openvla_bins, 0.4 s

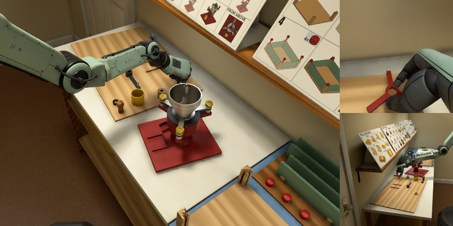R 38 -160 1313, -2 35 94, 100 4 1, 11, tips 20 35 149, 20 79 150, 8 52 80, -13 50 71. Base. Camera 885, 3 -70 -71

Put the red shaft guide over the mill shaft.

130 125 75 128 130 130 1 128 133 127 128 122 127 128 129 126 128 129 126 128 128 128
